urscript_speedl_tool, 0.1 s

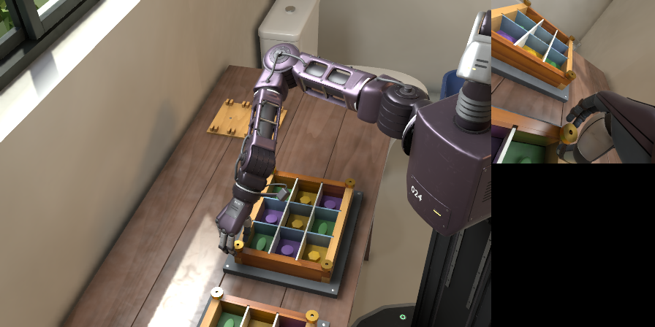R -87 999 831, 0 100 0, -67 0 -74, 32, tips 12 17 104, 20 61 105, 5 61 105, -9 34 56, -18 33 50. Base. Camera 1076, -5 67 74, 100 7 0

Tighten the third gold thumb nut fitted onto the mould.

speedl(in_tool([-0.004, 0.005, 0.000, 0.00, 0.00, 0.17]), a=5)
rq_move(154)
set_thumb([0.000, 0.000, 0.000])
set_index([0.000, 0.000, 0.000])
set_middle([0.000, 0.000, 0.000])
set_ring([0.000, 0.000, 0.000])
set_little([0.000, 0.000, 0.000])
set_base([0.000, 0.000, 0.00])
